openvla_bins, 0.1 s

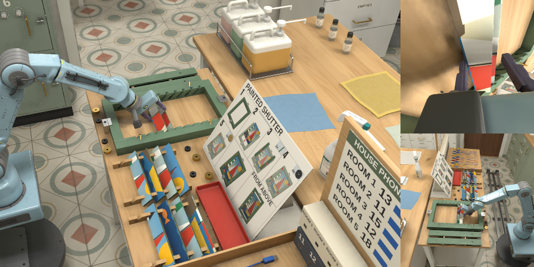R -186 -60 1711, 54 48 69, 78 -60 -19, 57. Base. Camera 1968, 2 -74 -67

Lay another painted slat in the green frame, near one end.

125 128 127 125 122 133 201 128 128 128
